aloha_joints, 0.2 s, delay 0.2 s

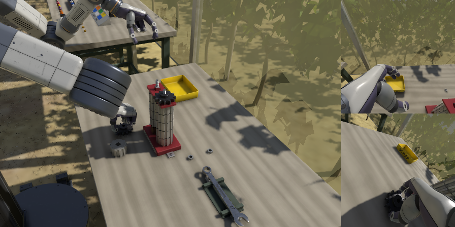R joints 69 36 -123 111 7 -52 96, 431 -97 15, 0 0 -100, 92 39 0, 33, tips 15 13 125, 16 77 125, 6 45 64, -10 42 57, -22 42 52. L joints 34 16 -30 115 21 -86 68, 574 40 292, 15 -56 -82, -97 -26 0, 72, tips 15 -3 124, 24 -90 125, 6 -90 125, -10 -40 66, -21 -39 60. Torso joints 764. Base. Camera 274 -877 677, 32 73 -61, 92 -40 1
[0.585, 0.278, -0.522, 2.012, 0.361, -1.505, 1.190, 0.75, 0.015, -0.003, 0.124, 0.024, -0.090, 0.125, 0.006, -0.090, 0.125, -0.010, -0.040, 0.066, -0.021, -0.039, 0.060, 1.208, 0.636, -2.155, 1.937, 0.115, -0.903, 1.675, 0.34, 0.015, 0.013, 0.125, 0.016, 0.077, 0.125, 0.006, 0.045, 0.064, -0.010, 0.042, 0.057, -0.022, 0.042, 0.052, 0.764, 0.000, 0.000, 0.000]

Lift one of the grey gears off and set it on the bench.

[0.585, 0.278, -0.522, 2.012, 0.361, -1.506, 1.191, 0.75, 0.015, -0.003, 0.124, 0.024, -0.090, 0.125, 0.006, -0.089, 0.125, -0.010, -0.040, 0.066, -0.020, -0.039, 0.060, 1.227, 0.645, -2.153, 1.962, 0.134, -0.913, 1.663, 0.51, 0.015, 0.004, 0.125, 0.016, 0.090, 0.125, 0.006, 0.044, 0.073, -0.010, 0.041, 0.064, -0.021, 0.040, 0.056, 0.764, 0.000, 0.000, 0.000]
